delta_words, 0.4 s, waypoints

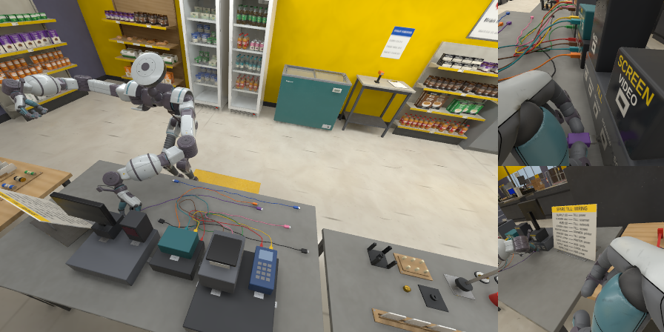R -1286 706 1147, 76 65 7, 9 0 -100, 10, tips 24 36 133, 26 80 135, 9 54 92. L -576 988 580, -3 79 -61, -100 0 6, 3, tips 23 -40 133, 28 -72 136, 9 -56 79. Base. Camera 1013, 6 67 74, 100 -9 0

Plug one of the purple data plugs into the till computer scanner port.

R right 0 close 1t500500500i500501500m500500500 L left 4 near 14 tipaway 0 close 3t505476487i503523485m500501501 B500500500
